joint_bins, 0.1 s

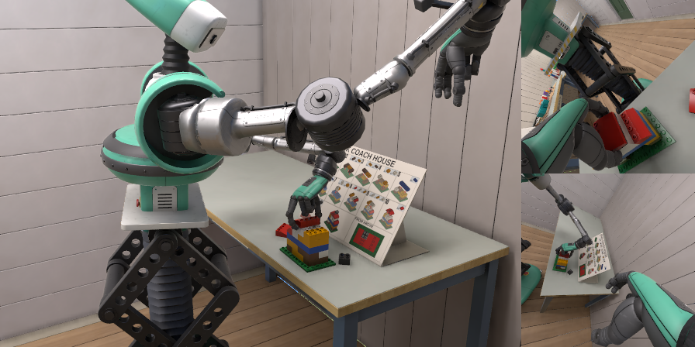R joints 99 43 -47 56 101 -111 -50, 524 -308 1286, 0 1 -100, 27 96 1, 77, tips 15 1 124, 24 93 125, 6 92 125, -10 40 66, -22 39 59. L joints 50 36 -61 92 94 -100 -119, 367 105 869, 5 -17 -98, 97 25 0, 60, tips 14 -9 124, 23 -84 126, 7 -84 125, -10 -43 56, -22 -42 51. Torso joints 316. Base. Camera -20 -1161 1426, 19 94 -30, 98 -20 -1

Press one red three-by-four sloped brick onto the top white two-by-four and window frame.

128 128 128 129 128 128 128 204 128 128 128 128 128 128 128 128 128 128 128 128 128 128 128 128 128 128 129 128 128 129 164 128 129 128 128 127 128 128 127 128 128 128 128 128 128 128 128 128 128 128
